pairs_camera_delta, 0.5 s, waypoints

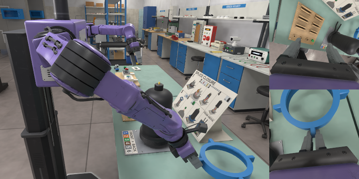R 220 260 650, 57 73 36, 11 38 -92, 14. L 14 -172 1164, 24 97 5, 37 -4 -93, 80. Base. Camera 583, 2 -93 -38

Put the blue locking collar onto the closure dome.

R: position x=+9 y=-86 z=-20 rotation rx=+0.7 ry=-33.1 rz=-13.9 grip=-14 | L: position x=-1 y=+0 z=+0 | base forward=+0 left=+0 turn_left=+0.0
